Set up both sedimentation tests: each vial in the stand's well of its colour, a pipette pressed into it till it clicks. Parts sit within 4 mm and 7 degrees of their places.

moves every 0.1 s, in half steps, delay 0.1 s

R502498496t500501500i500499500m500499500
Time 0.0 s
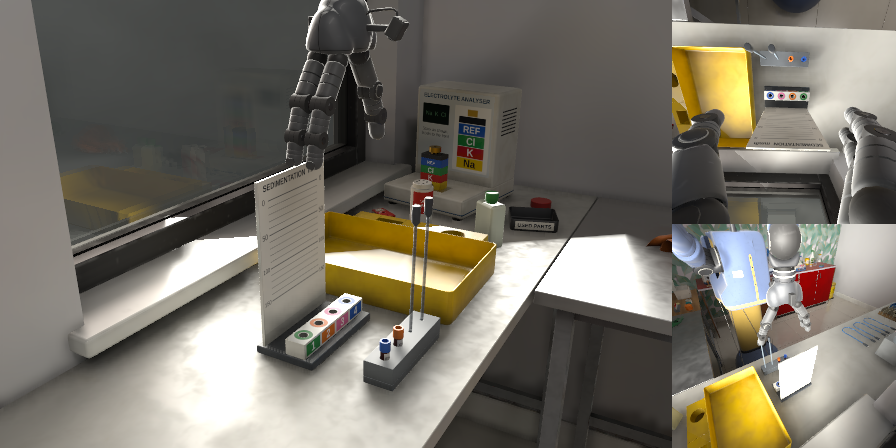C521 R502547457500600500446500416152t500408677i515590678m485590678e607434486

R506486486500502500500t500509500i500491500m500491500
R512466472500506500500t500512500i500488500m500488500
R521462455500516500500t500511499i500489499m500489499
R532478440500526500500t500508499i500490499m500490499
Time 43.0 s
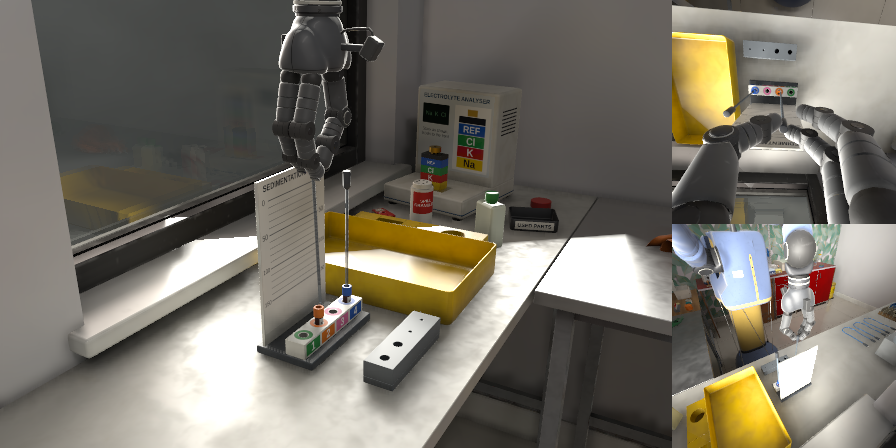C521 R492552450498600499449498414009t500486676i515525678m485511677e599436480

R499514499
R500516497
R500510497
hold
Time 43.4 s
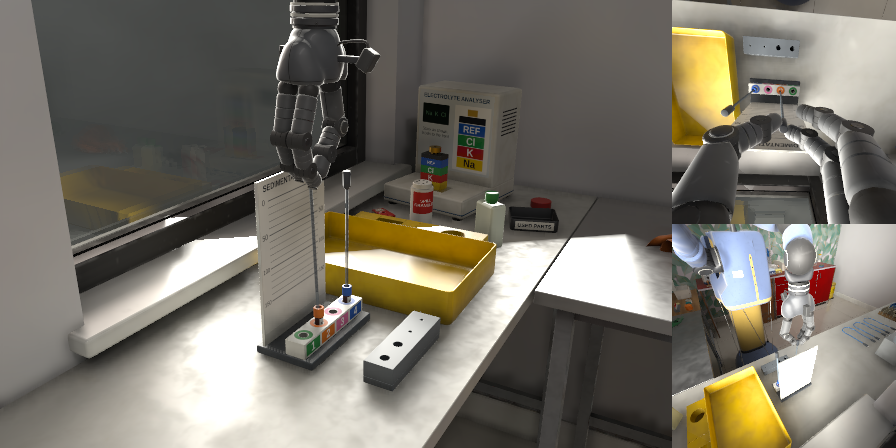C521 R492556452498600499449498414009t500486676i515525678m485511677e598438481

hold
hold
R507508499
R511520500
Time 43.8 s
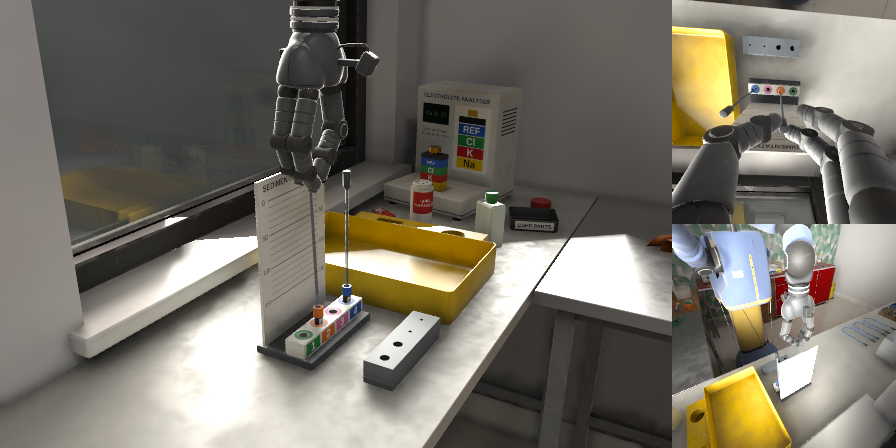C521 R492556452498600499449498414009t500486676i515525678m485511677e598438481

R510522499
R507516499
hold
hold
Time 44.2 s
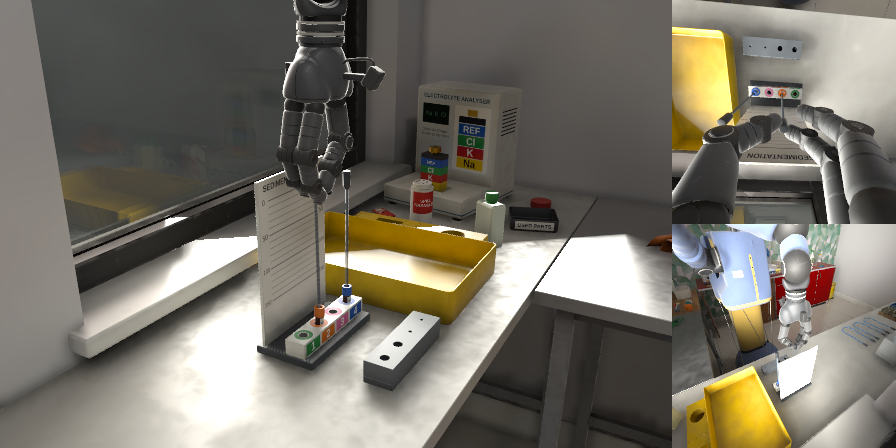C521 R494561452498600499449498414009t500486676i515525678m485511677e598441484

hold
R500498497t500500501m500497499
Rt500499500m500499500
Rt500499500i500502500m500502500
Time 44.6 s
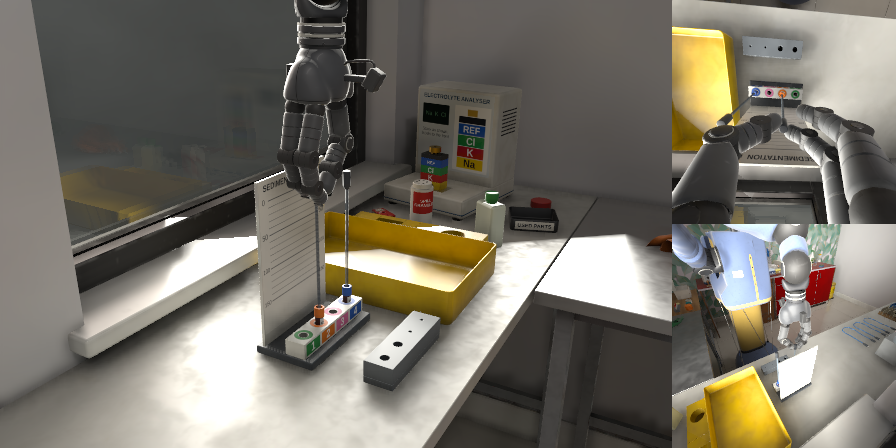C521 R494561452497600499449498414010t500486676i515525678m485511677e598441484

R502496496501500499500t500498499i500503500m500503500
R499488496509500495500t500497499i500505500m500504500e477484464
R497478494517500489500t500491500i500506500m500511500
R492470488523500484500i500502499
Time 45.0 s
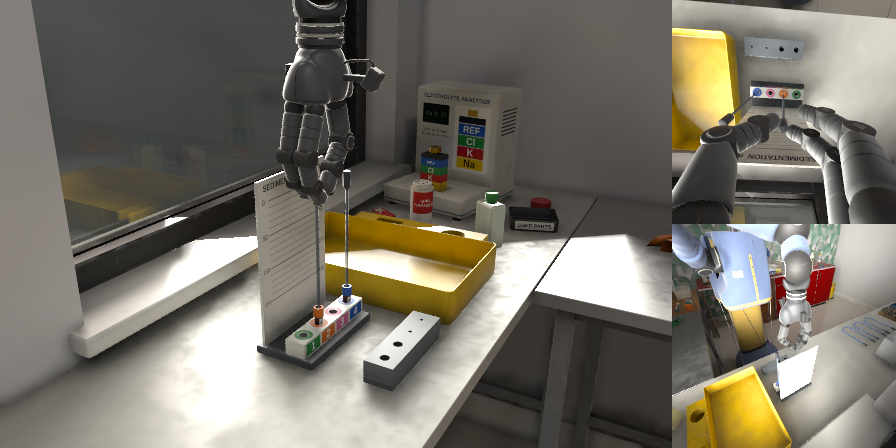C521 R493560453500600503449503414017t500482676i515528679m485515678e594437476

R488470490527500482500i500498500
R486474491525500485500i500495499
R490478495520500486500t500499500i500495500
R497486497512500492500
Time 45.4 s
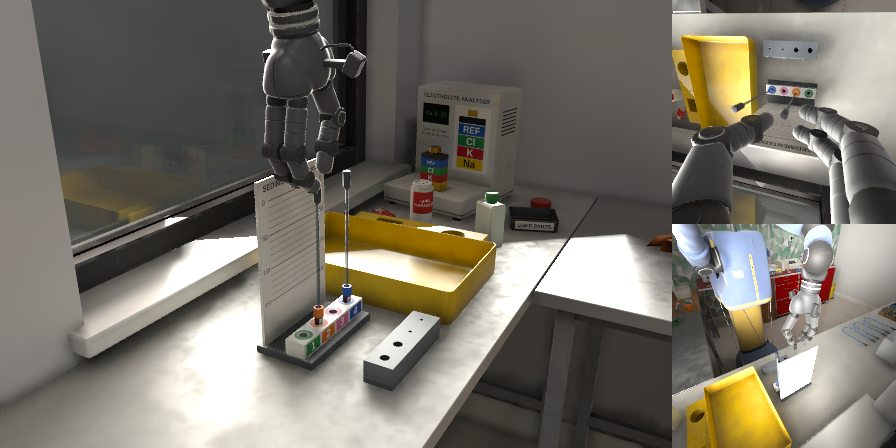C521 R491554451512597520450523416028t500475676i515527678m485524678e583432456

hold
hold
hold
hold
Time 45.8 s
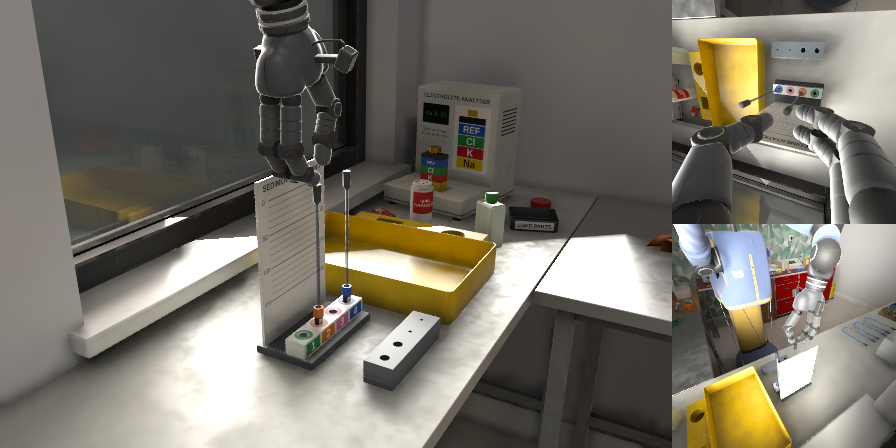C521 R491553452514596523451527417027t500474676i515525678m485524678e582432454

hold
R499498496
hold
R502498496
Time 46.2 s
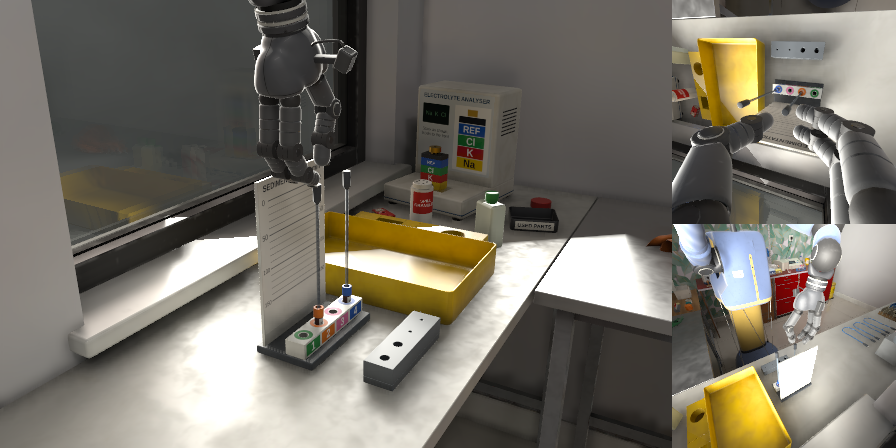C521 R491553451514596523451527417027t500474676i515525678m485524678e581432454

hold
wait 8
R501498499
hold
hold
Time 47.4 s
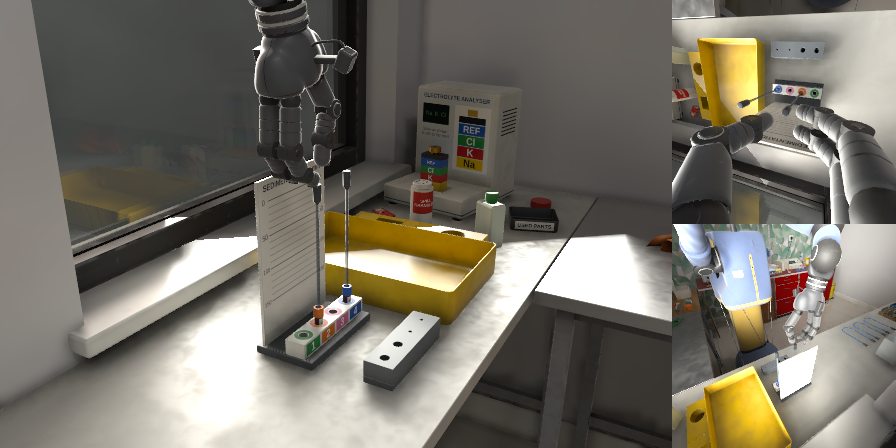C521 R491554451514596523451527417027t500474676i515525678m485524678e581432454

hold
R495504483
R491514473
R492518474
R495518483
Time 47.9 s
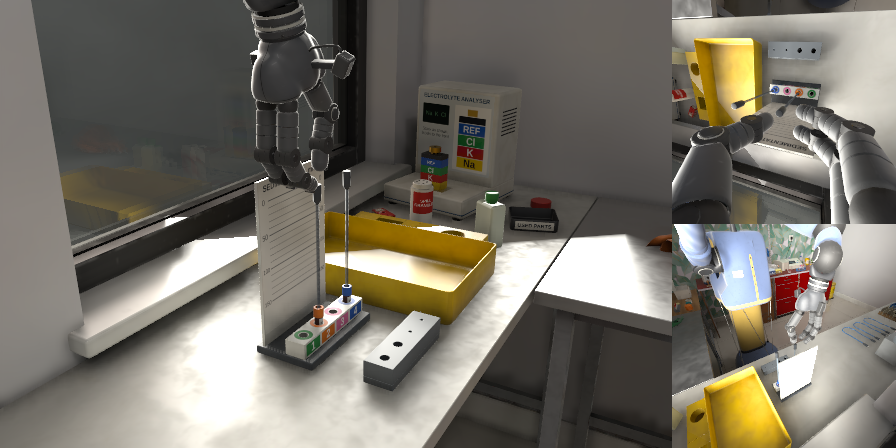C521 R490556448514596523451527417027t500474676i515525678m485524678e579434453

R497516494
R500514500e489512497
R501514501
R501518499
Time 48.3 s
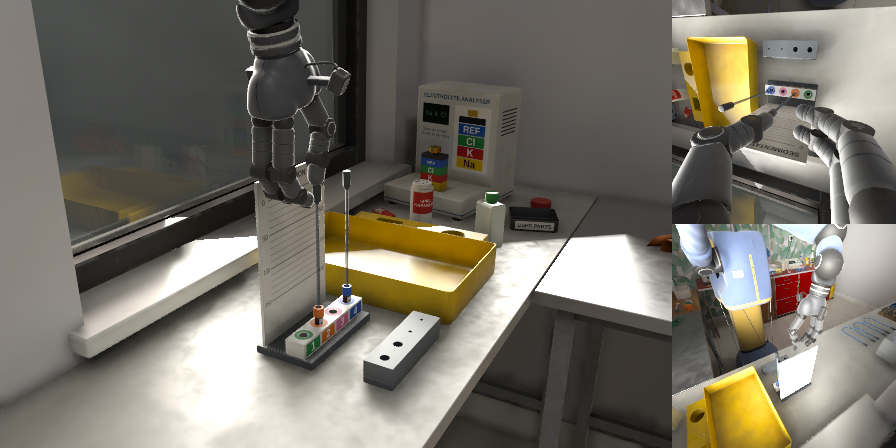C521 R489559447514596523451527417028t500474676i515525678m485524678e578435452

R499524499500500500500
R499528499t500500501
R500528497
Rt500501502
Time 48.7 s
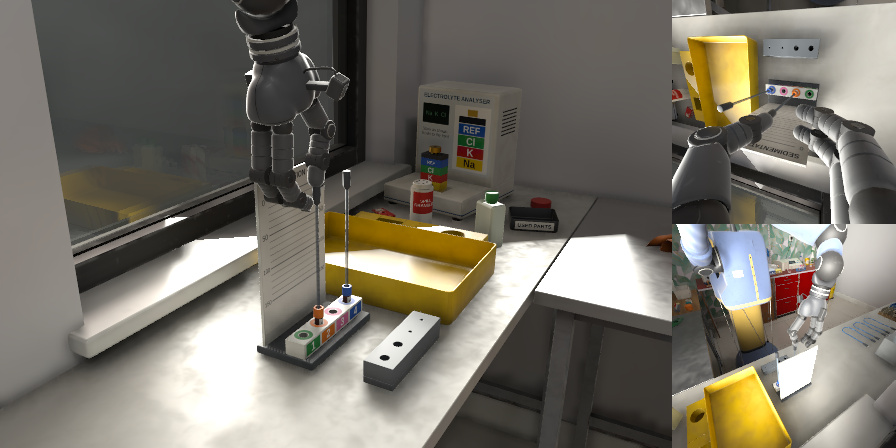C521 R489560447514596525451529418029t500473675i515525678m485524678e576436451

hold
hold
R504496499t500502502
R504470499
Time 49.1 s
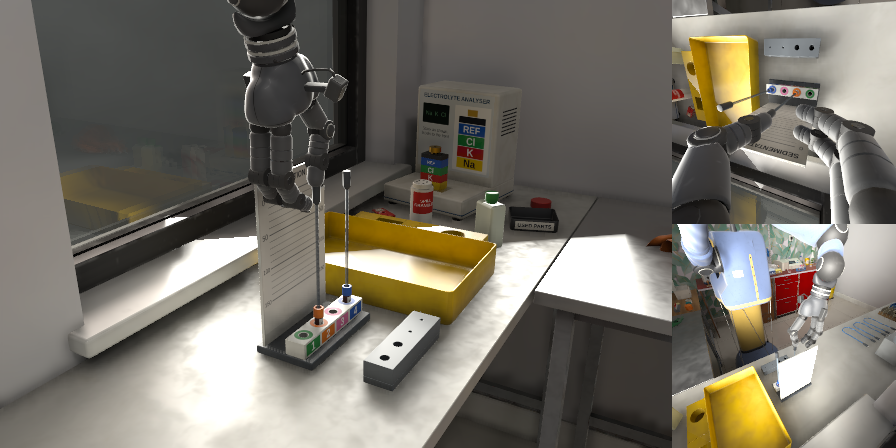C521 R489560447515595526451530418030t500472676i515525678m485524678e576436450

R503454500t500502502
R504442496t500501500e517472495
R504450493t500500499e510478488
R503466494
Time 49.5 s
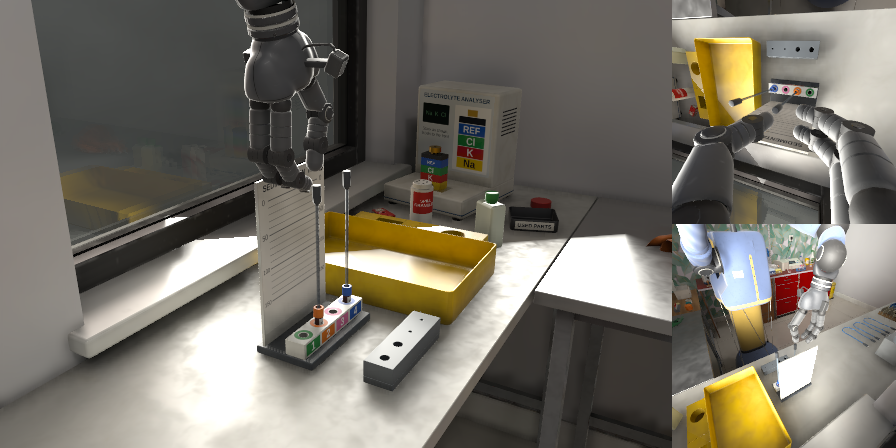C521 R489551448514596524451528417027t500475678i515525678m485524678e580430450

R499484499
hold
hold
hold
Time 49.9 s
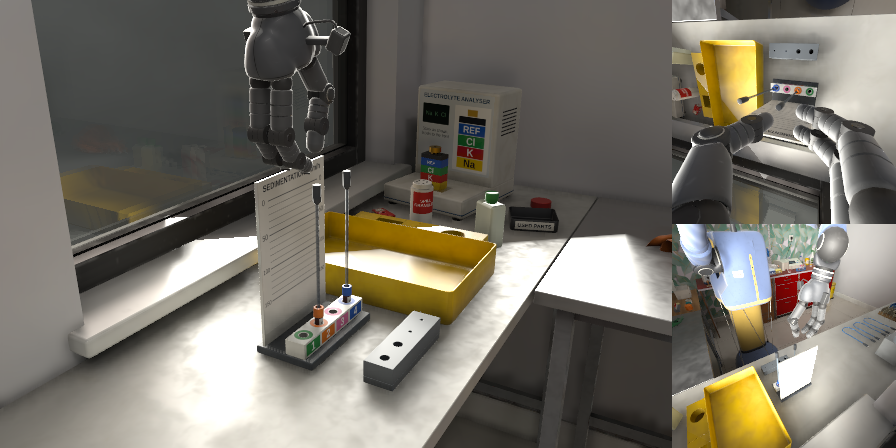C521 R489548448514596524451528417028t500474677i515525678m485524678e581430449

R506478495t500495500i500504500m500505501
R510458490t500487500i500512500m500513501
R519442485t500485500i500515500m500516500e522456468
R526436481m500512500e530446458
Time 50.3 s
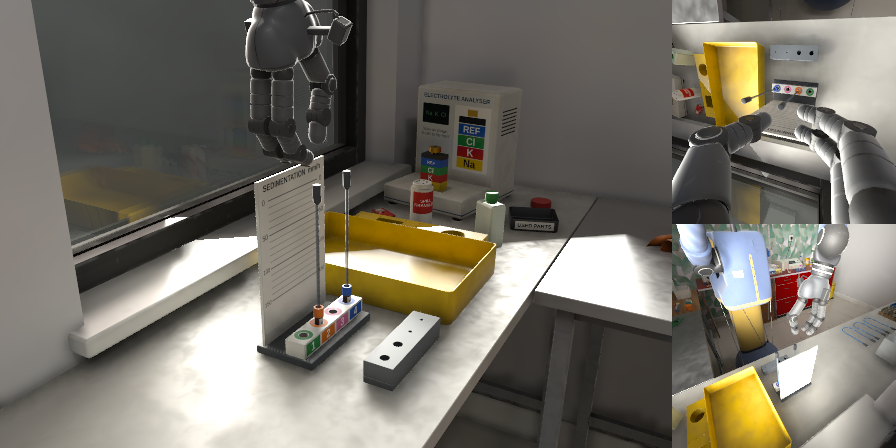C521 R490543447514596524451527417043t500466677i515532678m485531678e584424446

R526442481e523462475
R520460486t500498500e516480491
R510482493
R503494497
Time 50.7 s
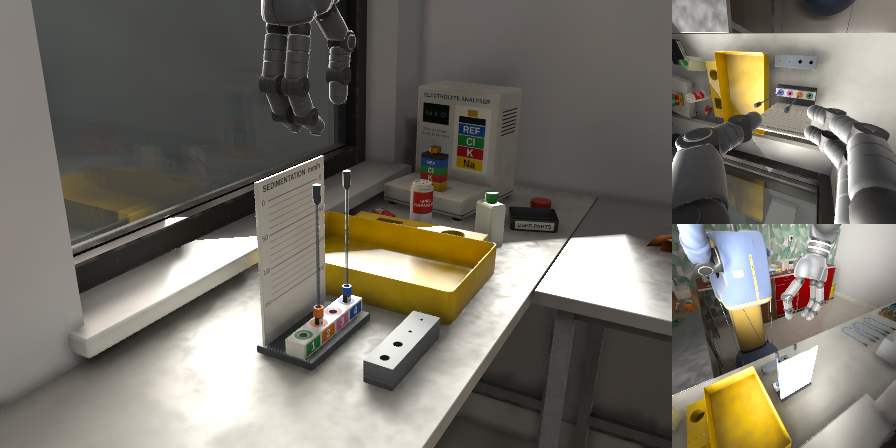C521 R495532444514596524451528417059t500459677i515540678m485540678e590417443

hold
hold
hold
hold
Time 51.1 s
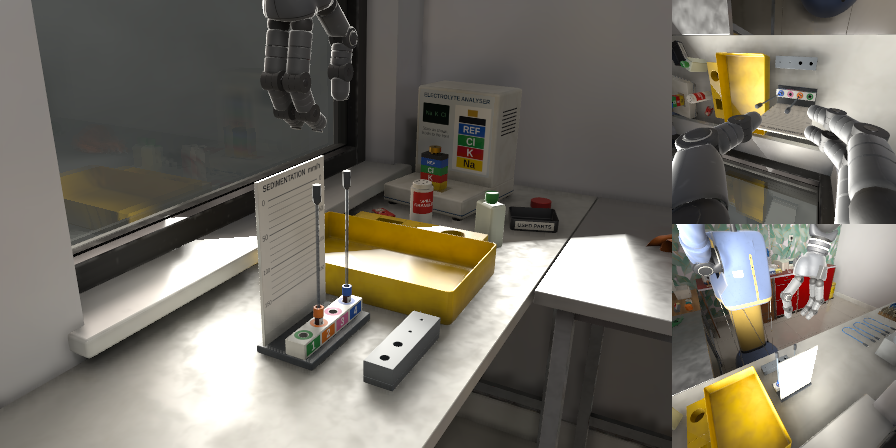C521 R495532444514596524451528417059t500458677i515540678m485540678e590417443

hold
hold
hold
hold
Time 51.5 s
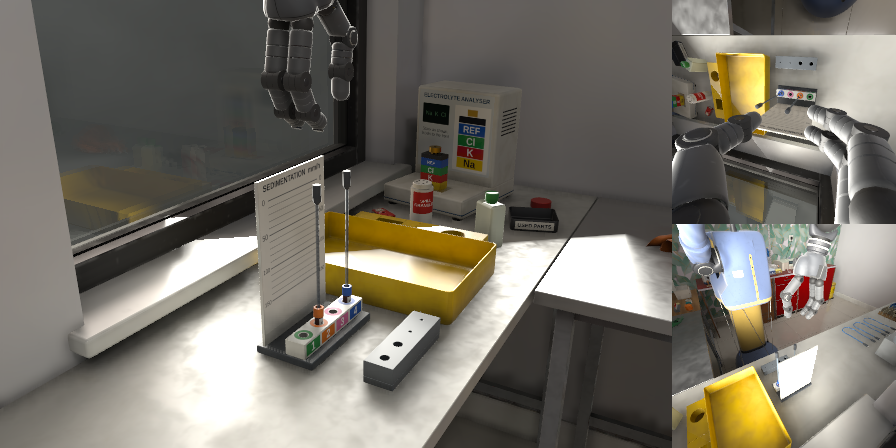C521 R495532444514596524451528417059t500458677i515540678m485540678e590417443

hold
hold
hold
hold
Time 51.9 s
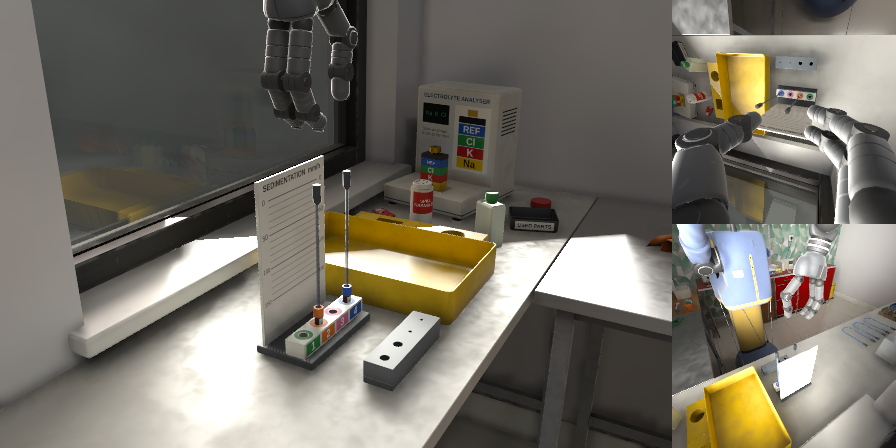C521 R495532444514596524451528417059t500458677i515540678m485540678e590417443

done
